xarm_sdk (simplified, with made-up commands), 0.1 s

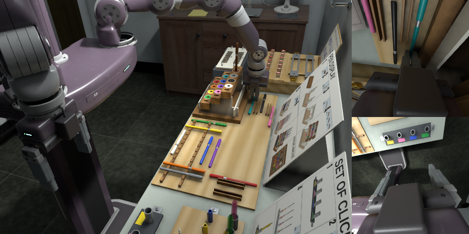R 251 -341 1094, 0 0 -100, 0 -100 0, 94. L 506 448 823, 0 16 -99, -100 2 0, 8. Base. Camera 612 -634 1459, -33 76 -56, 93 35 -8
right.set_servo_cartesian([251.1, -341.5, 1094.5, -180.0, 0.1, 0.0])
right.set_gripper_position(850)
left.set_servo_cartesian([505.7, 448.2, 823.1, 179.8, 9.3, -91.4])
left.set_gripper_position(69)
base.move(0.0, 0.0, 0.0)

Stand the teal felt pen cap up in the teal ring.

right.set_servo_cartesian([250.9, -341.2, 1094.6, -180.0, 0.0, 0.0])
left.set_servo_cartesian([506.4, 466.3, 823.3, 179.8, 9.4, -91.4])
left.set_gripper_position(0)
base.move(0.0, -0.1, 0.0)
